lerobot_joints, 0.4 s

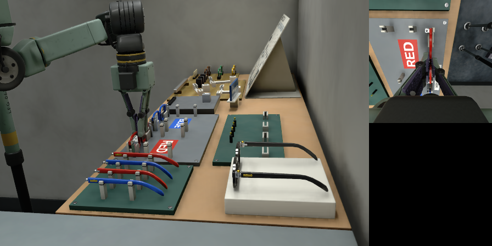R joints -57 101 79 124 -105 -93 21, 608 -45 856, 0 0 -100, -100 -1 0, 4. Torso joints 581. Camera 903 -825 1119, -22 93 -30, 98 21 -7
{"j1.pos": -57.2, "j2.pos": 101.1, "j3.pos": 78.9, "j4.pos": 124.4, "j5.pos": -105.5, "j6.pos": -92.8, "j7.pos": 20.7, "grip.pos": 4, "t1.pos": 581.1}

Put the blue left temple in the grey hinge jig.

{"j1.pos": -57.2, "j2.pos": 101.1, "j3.pos": 78.9, "j4.pos": 124.4, "j5.pos": -105.4, "j6.pos": -92.8, "j7.pos": 20.7, "grip.pos": 13, "t1.pos": 581.0}
